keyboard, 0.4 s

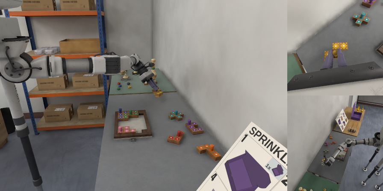R 74 411 1176, 60 76 -26, -39 0 -92, 15. Base. Camera 507, 0 36 93, 100 1 0

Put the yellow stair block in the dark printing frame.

> a17 r10 s41 q19 x15
